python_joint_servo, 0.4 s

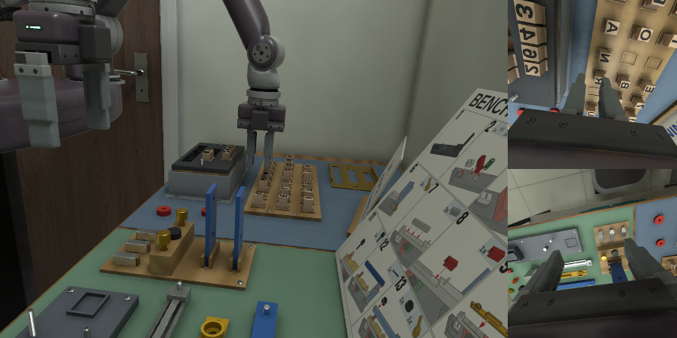R joints 10 -10 21 133 0 35 -10, 281 -226 199, 0 0 -100, -1 100 0, 94. L joints -9 34 23 92 0 32 -81, 464 127 73, -1 0 -100, 100 1 -1, 24. Torso joints 700. Base. Camera 551 -617 292, -12 95 -30, 99 15 5
right.servo_j([0.166, -0.167, 0.373, 2.329, 0.000, 0.607, -0.174])
right.gripper.move(0.094)
left.servo_j([-0.153, 0.593, 0.395, 1.614, -0.003, 0.550, -1.407])
left.gripper.move(0.024)
torso.move(0.700)
base.move(0.000, 0.000, 0.000)

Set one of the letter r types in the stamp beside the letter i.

right.servo_j([0.166, -0.166, 0.373, 2.329, 0.001, 0.608, -0.175])
left.servo_j([-0.154, 0.648, 0.389, 1.559, -0.003, 0.543, -1.407])
